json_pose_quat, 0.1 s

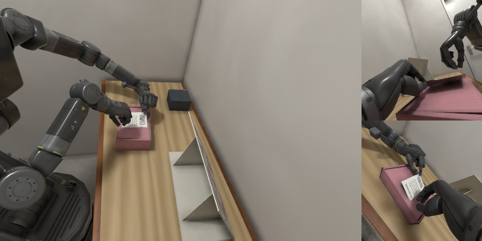R 410 163 130, 6 5 -100, 77 64 8, 5, tips 15 37 125, 24 57 125, 6 57 126, -10 40 66, -21 40 60. L 489 281 112, 19 -87 -46, -42 35 -84, 0, tips 15 -40 123, 17 -50 125, 6 -45 63, -10 -43 56, -22 -42 50. Base. Camera 604 -432 716, 6 76 -65, 98 8 19
{"right": {"position": [0.410, 0.163, 0.130], "rotation": [0.018, 0.424, 0.905, 0.038], "gripper": 0.005, "thumb": [0.015, 0.037, 0.125], "index": [0.024, 0.057, 0.125], "middle": [0.006, 0.057, 0.126], "ring": [-0.010, 0.040, 0.066], "little": [-0.021, 0.040, 0.060]}, "left": {"position": [0.489, 0.281, 0.112], "rotation": [0.031, 0.233, -0.822, 0.518], "gripper": 0.000, "thumb": [0.015, -0.040, 0.123], "index": [0.017, -0.050, 0.125], "middle": [0.006, -0.045, 0.063], "ring": [-0.010, -0.043, 0.056], "little": [-0.022, -0.042, 0.050]}, "base": [0.000, 0.000, 0.000]}

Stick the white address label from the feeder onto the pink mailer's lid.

{"right": {"position": [0.426, 0.185, 0.118], "rotation": [0.018, 0.425, 0.904, 0.039], "thumb": [0.015, 0.036, 0.125]}, "left": {"position": [0.489, 0.282, 0.108], "rotation": [0.031, 0.233, -0.823, 0.517], "thumb": [0.016, -0.048, 0.121], "index": [0.019, -0.039, 0.121], "middle": [0.006, -0.045, 0.062], "little": [-0.021, -0.042, 0.050]}}
